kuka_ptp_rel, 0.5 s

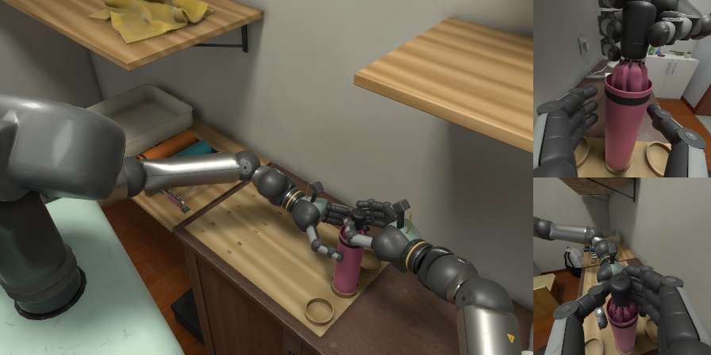R joints 60 35 -60 93 -40 23 144, 592 65 260, 7 97 -24, 100 -6 4, 22, tips 0 -22 144, 23 14 146, 0 18 146, -23 18 147. L joints 39 48 -47 91 -39 31 133, 594 81 166, 22 -96 -18, -98 -22 0, 72, tips 0 46 145, 23 -43 147, 0 -43 147, -23 -44 147. Torso joints 728. Base. Camera 94 -343 901, 42 63 -65, 82 -57 -2

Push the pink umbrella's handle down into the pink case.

R: PTP_REL {A1 -0.74, A2 -0.18, A3 -0.57, A4 -0.75, A5 0.52, A6 0.26, A7 -1.18}
R: GRIP(6.8)
L: PTP_REL {A1 4.69, A2 -0.18, A3 -4.61, A4 -0.56, A5 -5.51, A6 -6.94, A7 -0.75}
L: GRIP(72.3)
